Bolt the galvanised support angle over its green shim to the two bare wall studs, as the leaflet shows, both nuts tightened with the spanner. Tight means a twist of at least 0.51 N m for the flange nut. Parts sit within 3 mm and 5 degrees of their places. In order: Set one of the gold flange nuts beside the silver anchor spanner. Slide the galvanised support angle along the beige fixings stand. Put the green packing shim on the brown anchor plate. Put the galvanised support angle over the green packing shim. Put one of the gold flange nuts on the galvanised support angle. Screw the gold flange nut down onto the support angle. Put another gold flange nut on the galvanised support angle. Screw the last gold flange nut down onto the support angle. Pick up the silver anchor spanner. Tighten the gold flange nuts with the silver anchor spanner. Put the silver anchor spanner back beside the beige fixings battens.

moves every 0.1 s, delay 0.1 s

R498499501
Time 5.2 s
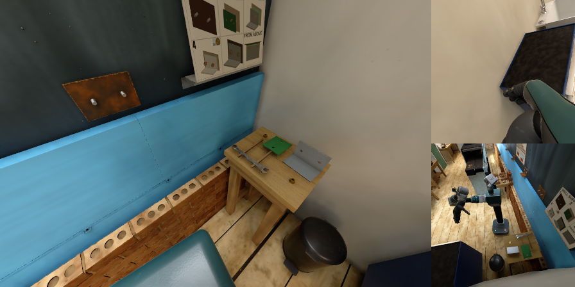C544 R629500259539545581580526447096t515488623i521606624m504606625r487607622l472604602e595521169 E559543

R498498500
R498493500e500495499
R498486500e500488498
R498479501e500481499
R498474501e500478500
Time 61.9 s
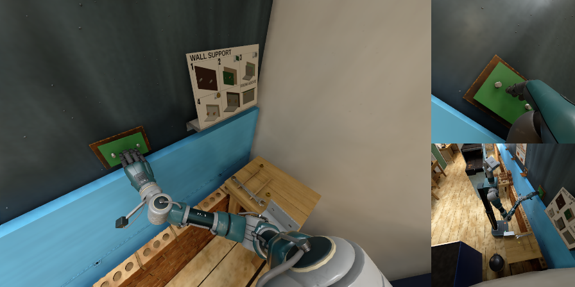C541 R419618341442547566469412535096t515480618i521614621m504615620r487615617l472613596e535638291 E468540

R491499509
R494499505
R498499500
R506500491
R511500486
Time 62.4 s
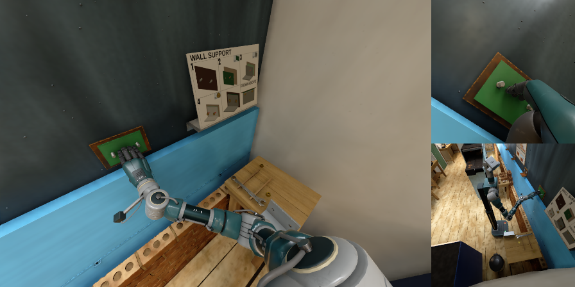C541 R417618343442547566469412535096t515480618i521614621m504615620r487615617l472613596e533637292 E468540

R509499488
R504499494
hold
hold
hold
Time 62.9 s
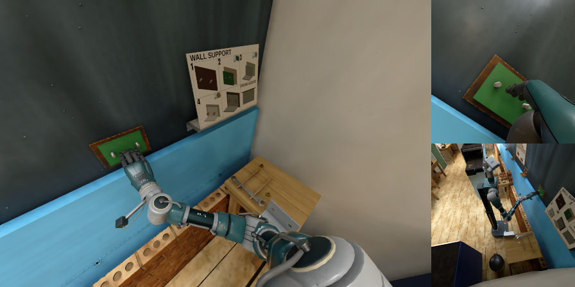C541 R420618340442547566469412535096t515480618i521614621m504615620r487615617l472613596e536638290 E468540

hold
Ri501503498
Rt500501502i501500500m500499501
Rt500505504i500496502m500496503r500497501l500499501
Rt500508504i500494502m500493504r500494503l500496503
Rt500507503i500494502m500492504r500493504l500493505
Rr500494504l500493505
Rt500502501i500499501l500496503
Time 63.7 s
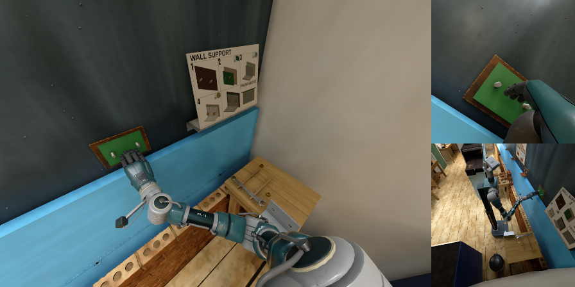C541 R420618340442547566469412535096t515486622i521607623m504609624r487610620l472609599e536638290 E468540

hold
hold
R515511482504502496500t500507501i500493501m500497500r500498500l500498501e515504492
R529524467509505491500t500512501i500488501m500492500r500492500l500494503e529509480
R536540463514510486500t500515501i500487501m500488500r500489500l500492504e531511471
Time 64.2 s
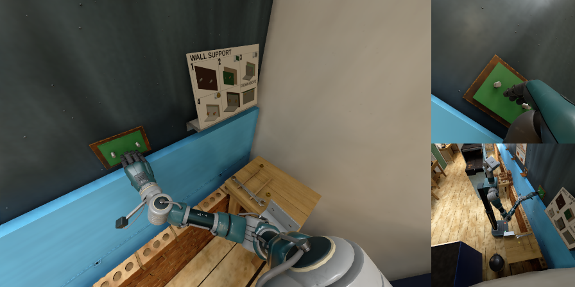C541 R422619338443547567468412534096t515490623i521604625m504606625r487606622l472604602e538639289 E468540

R532551470516514482500t500513500i500488500m500488500r500489499e522510469
R530559476516516478500t500513500i500488500m500488500r500489500l500496502e516510470
R531559480515517476500t500513500i500489500m500488500r500489500l501493503e511509471
R534556484513519475500t500514500i500488500m500488500r500488500l501489503e507508472
R535554488510519474500t500512500i500488500m500488500r500488500l500484502
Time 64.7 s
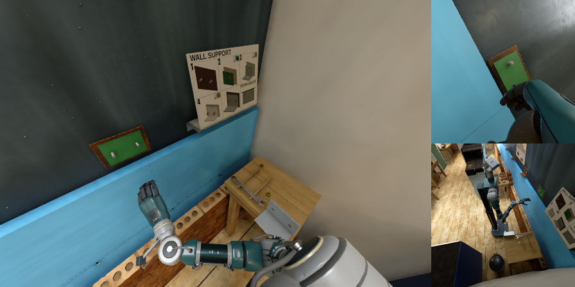C541 R440644325476540588446419522059t515511624i521583625m504587625r487589622l472595607e549644274 E468540

R536550494505519473500t500509500i500488500m500488500r500488500l500487501
R537546500502518472500t500508500i500493500m500488500r500488500l500490500
R538540504499517472500t500501500i500495500m500493500r500489500l500489500
R539536507496516471500t500502500i500496500m500495500r500495500
R539530509494515471500t500499500i500499500m499500500r500496500l500496500
